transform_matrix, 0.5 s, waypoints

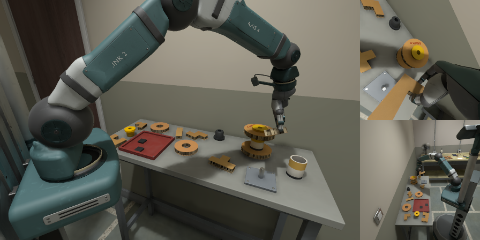R 676 -121 186, -24 -42 -88, 77 48 -43, 18, tips 15 23 124, 15 68 125, 6 44 68. Base. Camera 113 -414 439, 45 81 -38, 87 -49 -1
matrix: -0.597 0.767 -0.236 0.676 0.775 0.475 -0.416 -0.121 -0.207 -0.432 -0.878 0.186; gripper: 0.018; thumb: 0.015 0.023 0.124; index: 0.015 0.068 0.125; middle: 0.006 0.044 0.068
base: 0.000 0.000 0.000

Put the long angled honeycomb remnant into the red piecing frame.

matrix: -0.982 0.151 -0.110 0.572 0.186 0.782 -0.595 -0.044 -0.004 -0.605 -0.796 0.173; gripper: 0.003; thumb: 0.015 0.029 0.123; index: 0.015 0.062 0.124; middle: 0.006 0.044 0.067
